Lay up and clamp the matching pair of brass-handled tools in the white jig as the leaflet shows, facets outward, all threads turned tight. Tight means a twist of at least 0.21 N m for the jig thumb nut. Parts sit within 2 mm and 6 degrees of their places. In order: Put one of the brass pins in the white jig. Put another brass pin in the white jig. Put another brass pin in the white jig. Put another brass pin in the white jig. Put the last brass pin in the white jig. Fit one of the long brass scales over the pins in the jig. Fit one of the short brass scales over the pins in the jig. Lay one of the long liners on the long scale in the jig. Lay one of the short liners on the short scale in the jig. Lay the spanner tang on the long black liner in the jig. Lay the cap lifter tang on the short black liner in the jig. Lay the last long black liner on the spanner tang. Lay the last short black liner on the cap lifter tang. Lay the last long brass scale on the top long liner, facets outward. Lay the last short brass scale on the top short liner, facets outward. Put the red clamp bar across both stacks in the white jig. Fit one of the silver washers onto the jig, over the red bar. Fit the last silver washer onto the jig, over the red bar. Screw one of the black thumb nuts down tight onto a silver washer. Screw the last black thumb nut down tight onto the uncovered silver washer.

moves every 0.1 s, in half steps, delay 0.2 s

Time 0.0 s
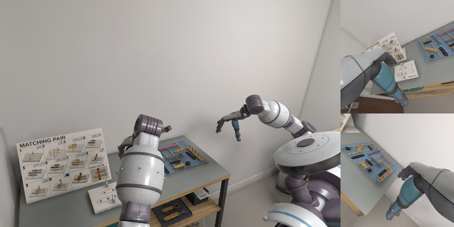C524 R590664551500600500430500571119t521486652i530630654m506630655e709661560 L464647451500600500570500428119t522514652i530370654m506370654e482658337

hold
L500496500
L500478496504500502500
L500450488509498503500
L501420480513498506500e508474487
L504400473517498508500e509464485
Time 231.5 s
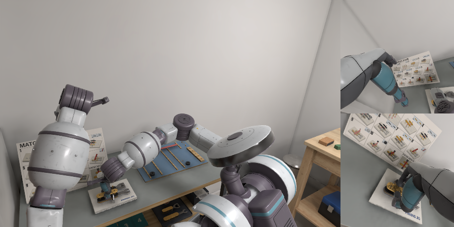C524 R425708468500600501454499589010t524536634i526577635m509556579e519640525 L405609448489597523571524433119t522514652i530370654m506370654e426646339

R499504498
R500504500
R502506499
R500506500
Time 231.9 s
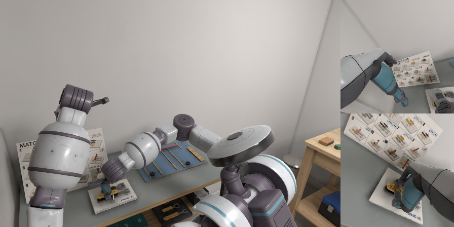C524 R425709468500600501453499588010t524536634i526577635m509556579e519641525 L405609448489597523571524433119t522514652i530370654m506370654e426646339

R500504500
hold
hold
hold
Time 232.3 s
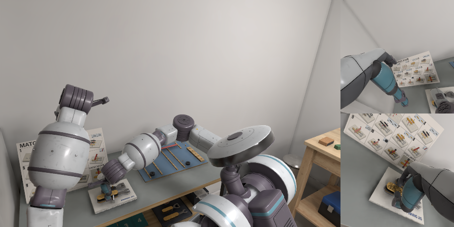C524 R425710468500600501453500588010t524536634i526577635m509556579e519642525 L405609448489597523571524433119t522514652i530370654m506370654e426646339

R500506500500498500500e499512503
R500512500500496500500e501524509
R500512500e499522506
hold
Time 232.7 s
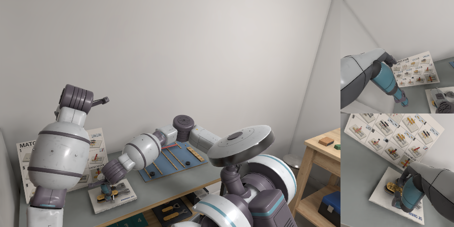C524 R425711468500600501452499588010t524536634i526577635m509556579e519644526 L405609448489597523571524433119t522514652i530370654m506370654e426646338

R500498500
hold
hold
hold
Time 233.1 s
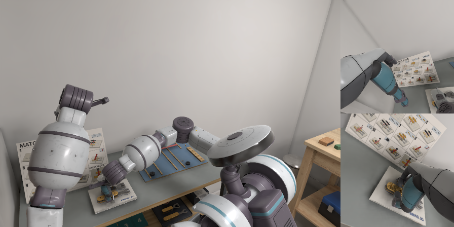C524 R425712468500600501452500588010t524536634i526577635m509556579e519645526 L405609448489597523571524433119t522514652i530370654m506370654e426646339

hold
R500500500t500507497i501493497
Rt499500500i500499500
Rt500499500i500501500
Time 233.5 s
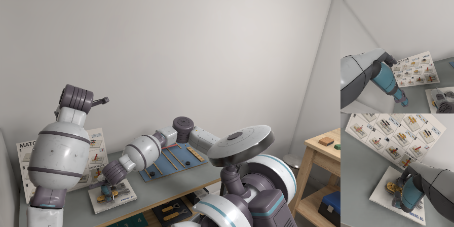C524 R425712468500600501452500588010t524536634i526577635m509556579e519645526 L405609448489597523571524433119t522514652i530370654m506370654e426646339

hold
Rt501498500i500502500
Rt500497500i499505500m500499506
Rt500498500m500498509
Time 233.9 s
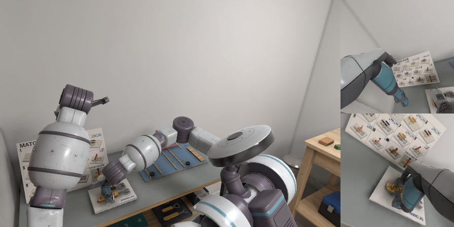C524 R425712468500600501452500588011t524535634i526578636m509556579e519645526 L405609448489597523571524433119t522514652i530370654m506370654e426646339

Rm500499508
R501490502i500502500
R501472502i500502500
R504454517i500501500m500500501
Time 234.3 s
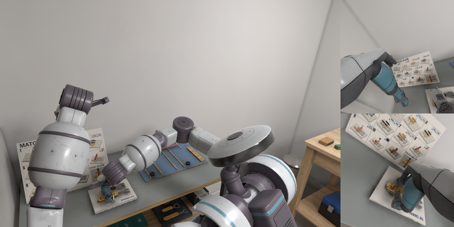C524 R425711468500600501452499588014t524533634i526582635m509554588e519645526 L405609448489597523571524433119t522514652i530370654m506370654e426646338

R511444540501498497500t500501500m500500503e532468527
R519450571501494497500m500500503e548468545
R525470591501494497500m500500503e558482558
R530488602502494496500e564494563
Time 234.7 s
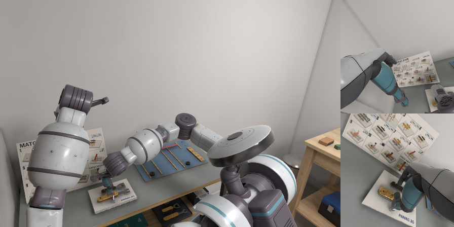C524 R427701476501600501450500587014t524534634i526583635m509554591e525639531 L405609448489597523571524433119t522514652i530370654m506370654e426646338

R528498603502492496500e565498561
R526500604503492498500m500500501e569500560
R528500603503494498500e566506555
R531502604502494496500e569506553
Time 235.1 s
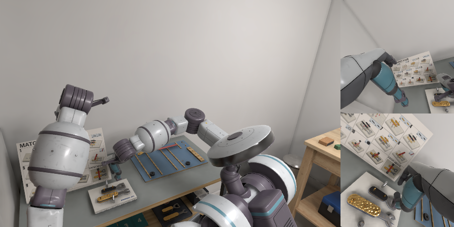C524 R433699498503600503445499584014t524534634i526583635m509554592e539638544 L405609448489597523571524433119t522514652i530370654m506370654e426646338

R528500603502494496500e569504548
R529500605502494496500e568504544
R528500603502492496500e569504541
R530502602501492497500e567508538
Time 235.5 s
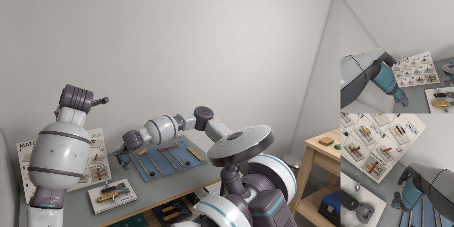C524 R439699520505600505442499581014t524534634i526583635m509554593e553639554 L405609448489597523571524433119t522514652i530370654m506370654e426646338

R528498603502494499500e564504533
R531504604503494498500e563512531
R529498605503494498500e559506526
R529502605502494496500e556510524
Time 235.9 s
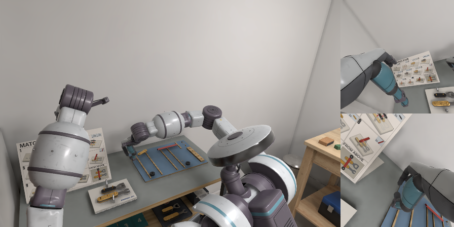C524 R445699542507600506437499578014t524534634i526583635m509554593e566641562 L405609448489597523571524433119t522514652i530370654m506370654e426646338

R528500603502494496500e553508520
R528514599502492496500e549518521
R526534593501492497500e545526519
R520550573502496499500e536528515
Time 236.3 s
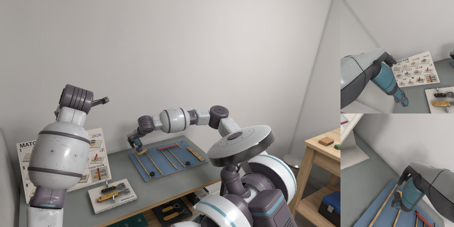C524 R451700564509599508433500574014t524534634i526583635m509554593e578644566 L405609448489597523571524433119t522514652i530370654m506370654e426646339

R513564542e518530510
R504560517
R500538504
R502520499
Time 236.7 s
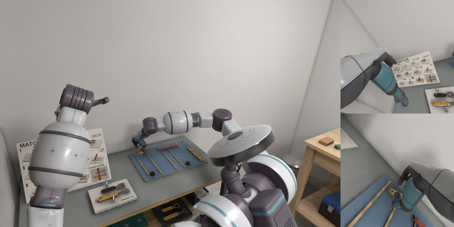C524 R454712574510599508432501573014t524534634i526583635m509554593e582650569 L405609448489597523571524433119t522514652i530370654m506370654e426645338

hold
hold
hold
hold
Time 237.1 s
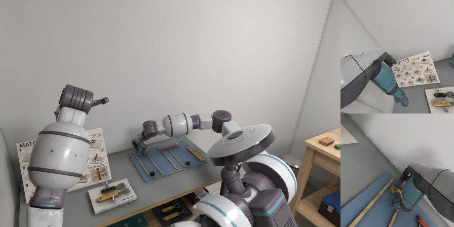C524 R454714574510599509432500573014t524534634i526583635m509554593e582651569 L405609448489597523571524433119t522514652i530370654m506370654e426646338

R497510499500496500500t500497500i500502500
R496520498498494501500
R497524499
R500520500
R500510500
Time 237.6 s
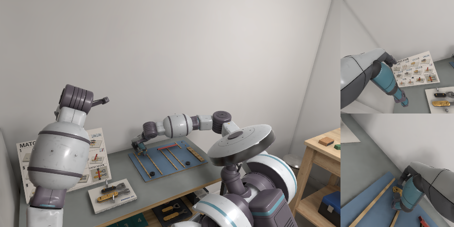C524 R453718574509599508430501572017t524532634i526585635m509554593e582653569 L405609448489597523571524433119t522514652i530370654m506370654e426646338

hold
hold
hold
Rt500502499i500499500
Rt500505500i500495501
